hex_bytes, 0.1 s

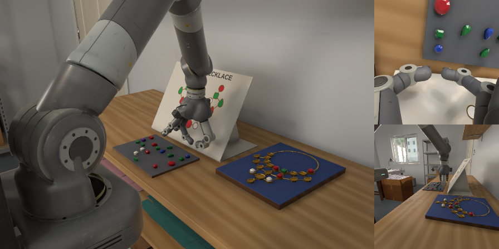R 11 476 1041, -5 100 4, -70 -6 71, 15, tips 0 -21 158, 30 122 159, 0 18 160, -30 124 157. Camera 1324, -1 36 93, 100 3 0

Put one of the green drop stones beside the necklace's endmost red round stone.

84E9208277F97FC88BE70800800800800800800800800800800800800
